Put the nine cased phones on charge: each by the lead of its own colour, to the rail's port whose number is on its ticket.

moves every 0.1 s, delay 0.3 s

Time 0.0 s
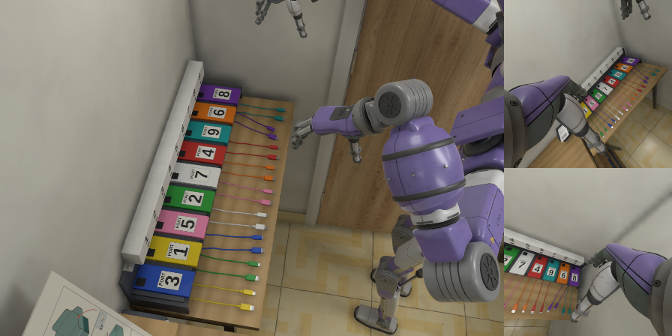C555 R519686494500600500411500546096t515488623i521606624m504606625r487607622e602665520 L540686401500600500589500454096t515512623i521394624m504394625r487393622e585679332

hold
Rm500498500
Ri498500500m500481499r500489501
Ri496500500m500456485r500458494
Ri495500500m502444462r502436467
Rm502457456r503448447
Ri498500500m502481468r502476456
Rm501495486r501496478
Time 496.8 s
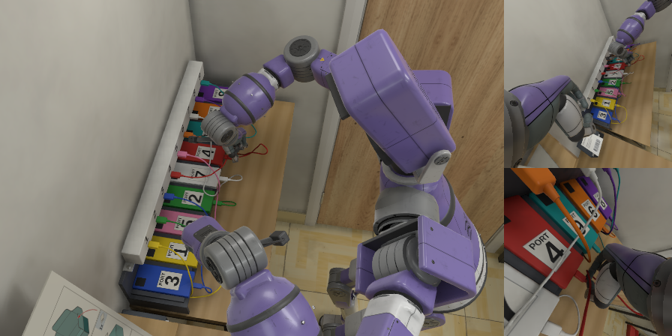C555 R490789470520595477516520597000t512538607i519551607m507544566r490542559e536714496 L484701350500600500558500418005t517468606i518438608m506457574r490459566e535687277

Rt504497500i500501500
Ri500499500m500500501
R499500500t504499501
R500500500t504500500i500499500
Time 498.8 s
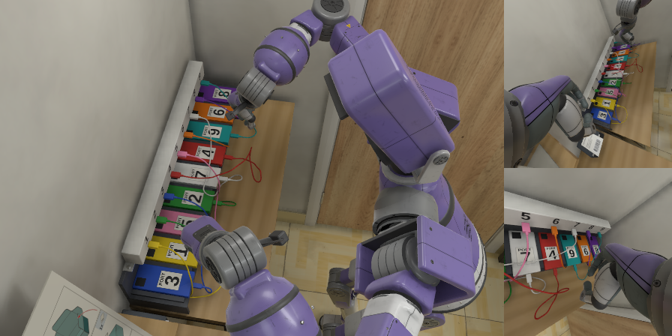C555 R498742468520598499438513577004t518533606i518561608m506543574r490540566e552687507 L484701350500600500558500418005t517468606i518438608m506457574r490459566e535687277

R503471497498469504500
R503471497498469503500
R503471497498468503500
R503471497497468503500
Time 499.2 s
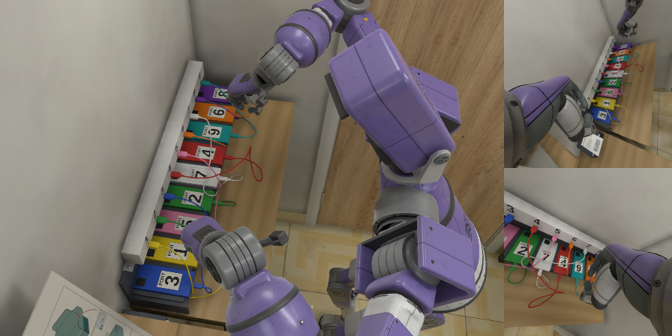C555 R499729466512599506409509540004t518533606i518561608m506543574r490540566e564686512 L484701350500600500558500418005t517468606i518438608m506457574r490459566e535687277

R503470497496468503500
R503471498496468502500
R503472498496469502500
R503473498496471502500
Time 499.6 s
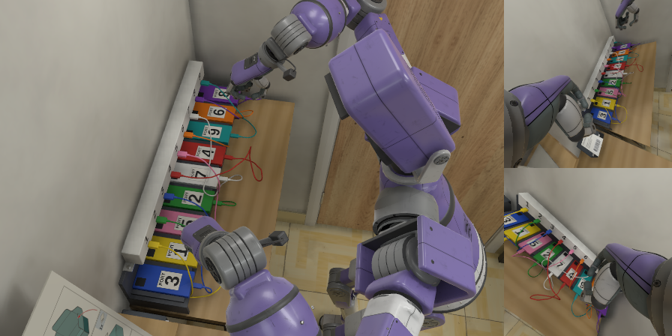C555 R500716465505600506400505493004t518533606i518561608m506543574r490540566e573688515 L484701350500600500558500418005t517468606i518438608m506457574r490459566e535687277

R502478498497475501500
R501483498498480500500
R500489499499488500500
R500494500499494500500
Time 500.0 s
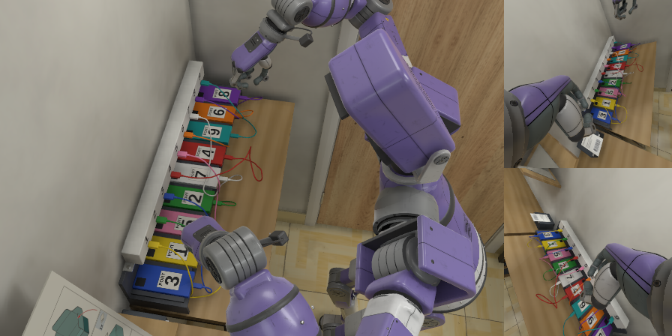C555 R501705464500600502410501456004t518533606i518561608m506543574r490540566e576688515 L484701350500600500558500418005t517468606i518438608m506457574r490459566e535687277

hold
hold
hold
hold
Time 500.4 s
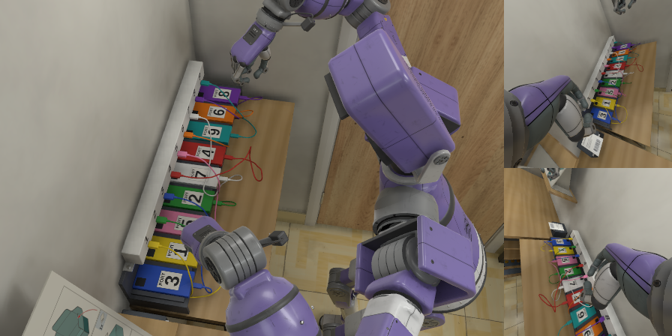C555 R501701463500600500419500442004t518533606i518561608m506543574r490540566e574688515 L483701350500600500558500418005t517468606i518438608m506457574r490459566e535687277

hold
hold
R499500499
hold
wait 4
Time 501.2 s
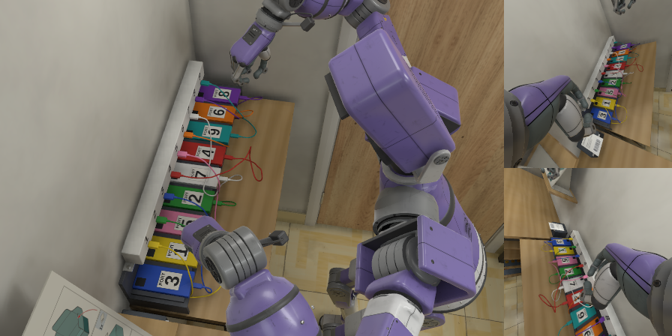C555 R501701463500600500419500442004t518533606i518561608m506543574r490540566e574688515 L484701350500600500558500418005t517468606i518438608m506457574r490459566e535687277

hold
hold
hold
hold
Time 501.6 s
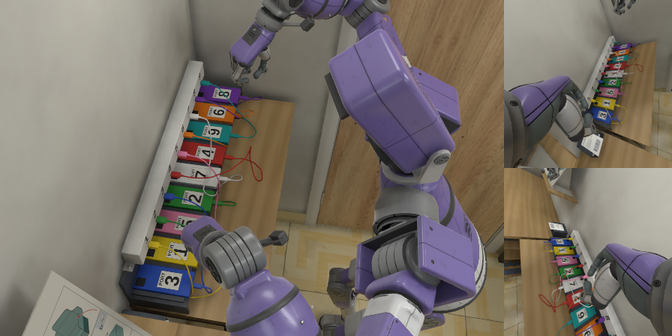C555 R501701463500600500419500442004t518533606i518561608m506543574r490540566e574688515 L484701350500600500558500418005t517468606i518438608m506457574r490459566e535687277

hold
hold
hold
hold
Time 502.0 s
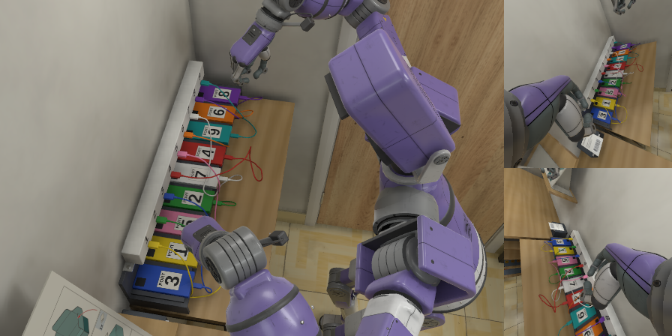C555 R501701463500600500419500442004t518533606i518561608m506543574r490540566e574688515 L484701350500600500558500418005t517468606i518438608m506457574r490459566e535687277

done
